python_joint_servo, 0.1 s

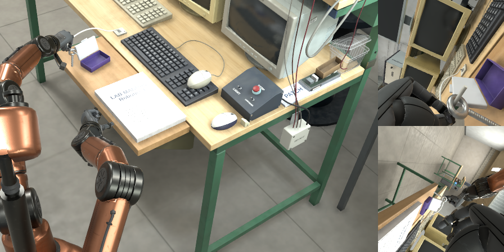R joints -43 47 21 101 35 -30 -125, 397 343 107, 88 24 -42, -24 97 5, 35, tips 13 6 105, 13 72 105, 5 37 62, -8 34 55. L joints 68 35 28 59 9 14 -58, 486 743 89, 32 40 -86, -85 -29 -45, 0, tips 12 -34 105, 14 -42 105, 5 -38 53, -8 -36 47. Torso joints 10. Camera -230 -808 1399, 46 54 -71, 80 -59 8
right.servo_j([-0.753, 0.824, 0.370, 1.763, 0.603, -0.518, -2.184])
right.gripper.move(0.035)
right.move_thumb(0.013, 0.006, 0.105)
right.move_index(0.013, 0.072, 0.105)
right.move_middle(0.005, 0.037, 0.062)
right.move_ring(-0.008, 0.034, 0.055)
left.servo_j([1.190, 0.612, 0.496, 1.022, 0.153, 0.247, -1.015])
left.gripper.move(0.000)
left.move_thumb(0.012, -0.034, 0.105)
left.move_index(0.014, -0.042, 0.105)
left.move_middle(0.005, -0.038, 0.053)
left.move_ring(-0.008, -0.036, 0.047)
torso.move(0.010)

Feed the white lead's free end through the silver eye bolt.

right.move_middle(0.005, 0.037, 0.063)
left.servo_j([1.068, 0.568, 0.321, 1.059, 0.134, 0.220, -0.876])
left.move_thumb(0.014, -0.050, 0.099)
left.move_index(0.017, -0.026, 0.098)
left.move_middle(0.005, -0.037, 0.053)
left.move_ring(-0.008, -0.035, 0.048)
